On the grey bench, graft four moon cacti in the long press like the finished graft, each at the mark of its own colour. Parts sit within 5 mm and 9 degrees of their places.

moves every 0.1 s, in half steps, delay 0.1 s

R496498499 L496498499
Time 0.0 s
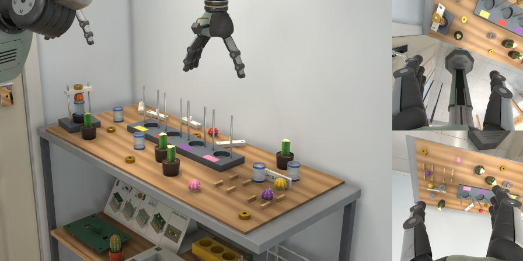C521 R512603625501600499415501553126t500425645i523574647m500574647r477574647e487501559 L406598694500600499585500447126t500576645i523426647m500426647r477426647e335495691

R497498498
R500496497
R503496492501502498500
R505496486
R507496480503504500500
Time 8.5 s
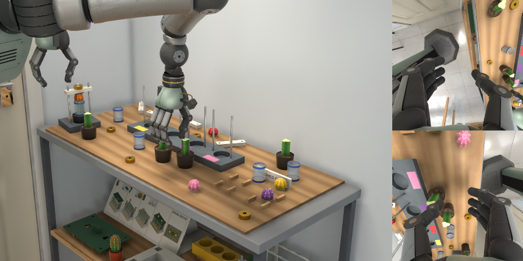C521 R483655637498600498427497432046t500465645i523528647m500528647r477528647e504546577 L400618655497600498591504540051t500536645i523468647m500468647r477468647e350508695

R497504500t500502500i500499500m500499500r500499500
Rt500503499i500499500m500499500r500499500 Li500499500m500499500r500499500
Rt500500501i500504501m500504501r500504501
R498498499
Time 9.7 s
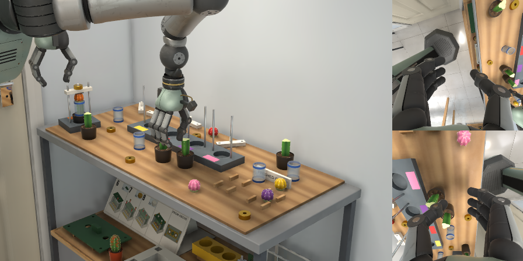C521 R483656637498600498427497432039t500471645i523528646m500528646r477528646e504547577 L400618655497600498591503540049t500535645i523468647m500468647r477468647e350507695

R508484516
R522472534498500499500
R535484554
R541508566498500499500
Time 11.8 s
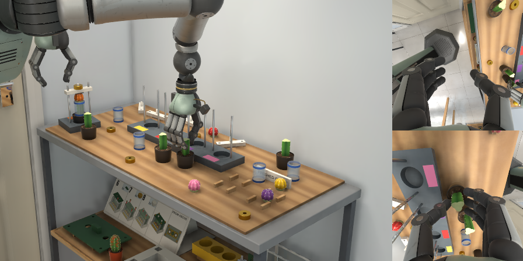C521 R493663650499600496427497432025t500479645i523520647m500521647r477520647e501551591 L400618655497600498591503540049t500535645i523468647m500468647r477468647e350507695

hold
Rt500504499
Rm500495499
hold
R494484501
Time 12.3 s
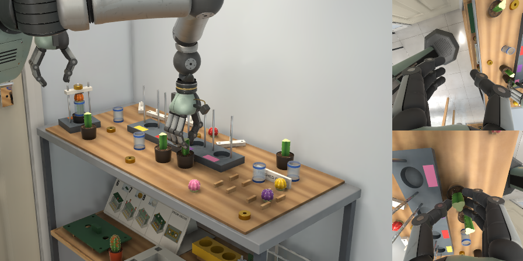C521 R493663650499600496427497432023t500480644i523518646m500521647r477518646e501551591 L400618655497600498591503540049t500535645i523468647m500468647r477468647e350507695

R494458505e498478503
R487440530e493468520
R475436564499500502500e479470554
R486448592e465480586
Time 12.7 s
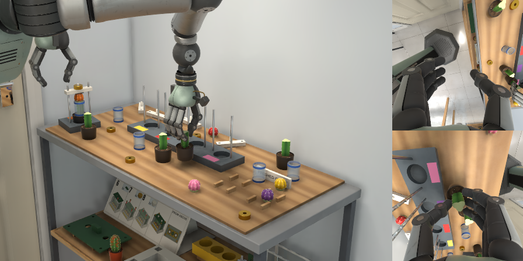C521 R492656653499600497427497432023t500481644i523517646m500521647r477517646e501547592 L400618655497600498591503540049t500535645i523468647m500468647r477468647e350507695

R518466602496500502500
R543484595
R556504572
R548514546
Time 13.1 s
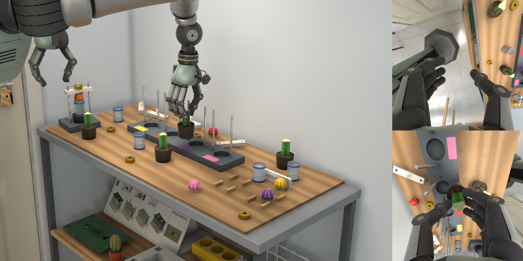C521 R495649673497600494427494432023t500481644i523517646m500521647r477517646e493544610 L399618655497600498591503540049t500535645i523468647m500468647r477468647e350507695

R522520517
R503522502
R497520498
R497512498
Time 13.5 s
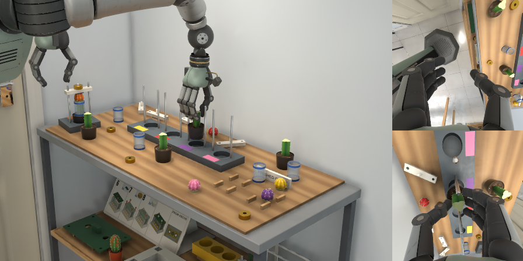C521 R501653679497600494427494432023t500481644i523517646m500521647r477517646e489549617 L400618655497600498591503540049t500535645i523468647m500468647r477468647e350507695

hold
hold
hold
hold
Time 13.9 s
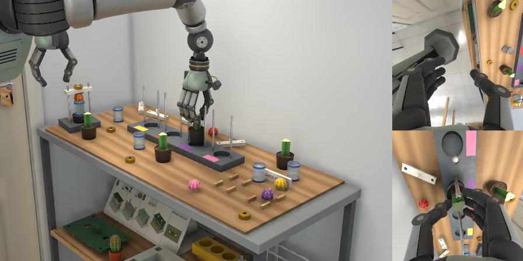C521 R501655679498600494427495432023t500481644i523517646m500521647r477517646e489550617 L400618655497600498591503540049t500535645i523468647m500468647r477468647e350507695

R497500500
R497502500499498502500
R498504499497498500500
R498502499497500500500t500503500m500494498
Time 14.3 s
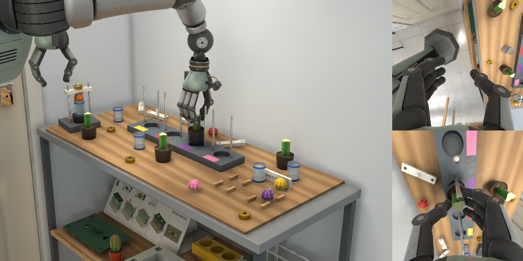C521 R501656680497600494427494431023t500481644i523517646m500521647r477517646e488550618 L400618655497600498591503540049t500535645i523468647m500468647r477468647e350507695

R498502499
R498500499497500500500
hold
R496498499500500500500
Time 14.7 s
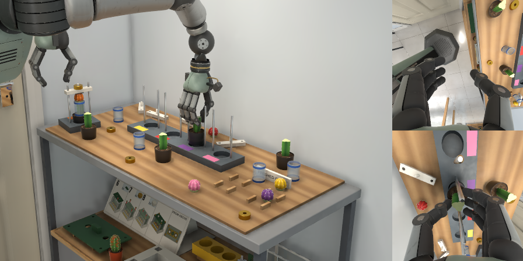C521 R502657680497600492427492432023t500480645i523517646m500521647r477517646e487552620 L400618655497600498591503540049t500535645i523468647m500468647r477468647e350507695

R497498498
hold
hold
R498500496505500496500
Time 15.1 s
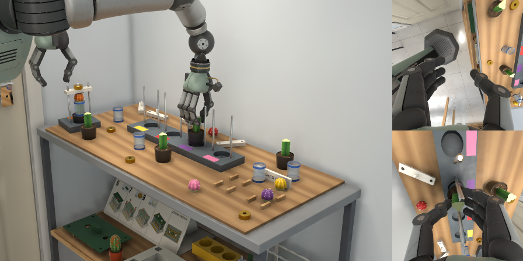C521 R502657680496600492427492432023t500480645i523517646m500521647r477517646e487552620 L400618655497600498591503540049t500535645i523468647m500468647r477468647e350507695

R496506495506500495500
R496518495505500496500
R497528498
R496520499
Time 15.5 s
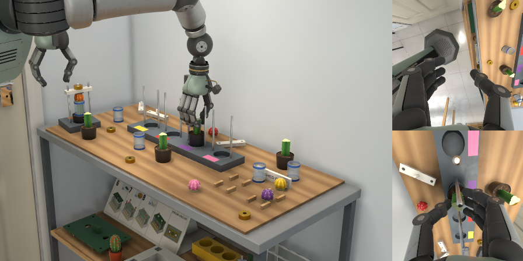C521 R502659679499600495427496431023t500480645i523517646m500521647r477517646e489552617 L400618655497600498591503540049t500535645i523468647m500468647r477468647e350507695

hold
hold
hold
Ri500499500m500495499r500499500
Rt500501500m500498500
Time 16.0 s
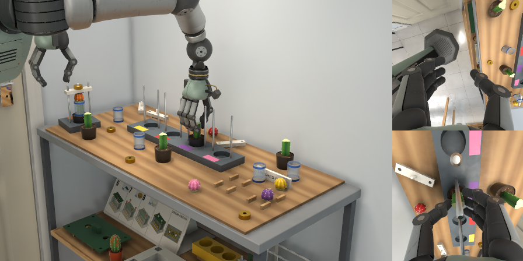C521 R502662679499600496427496431023t500480645i523517646m500521646r477517646e488554618 L400618655497600498591503540049t500535645i523468647m500468647r477468647e350507695

Rt500499500i500501500m500501500r500501500
hold
Rt500499500i500502500m500501500r500502500
Rt500499500i500502500m500501500r500502500
R498496499t500496500i500504500m500503500r500504500
R498490499t500492500i500508501m500506500r500508501
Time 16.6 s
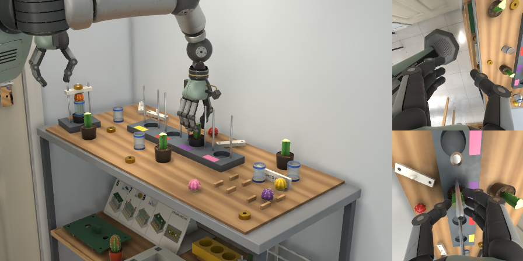C521 R501662679499600496427496431026t500479645i523519646m500523647r477519646e488554618 L400618655497600498591503540049t500535645i523468647m500468647r477468647e350507695

R497468498
R495444496m500503500
R490418490i500503500r500503500
R482400481501500498500e513436470
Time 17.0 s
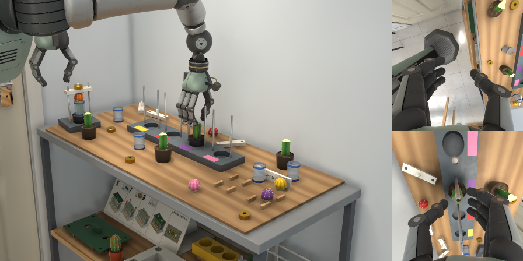C521 R501654679499600496427496431038t500472645i523526647m500528647r477526647e489550616 L400618655497600498591504540049t500535645i523468647m500468647r477468647e350507695

R467400470
R460412460
R462438461
R470464470
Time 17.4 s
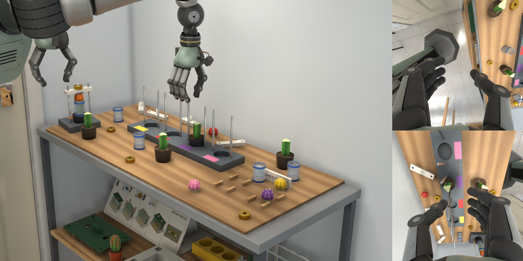C521 R495634672500600497427498431039t500471645i523527646m500528647r477527646e494537606 L400618655497600498591503540049t500535645i523468647m500468647r477468647e350508695

R481484486
hold
R496500499
R497498498500498500500
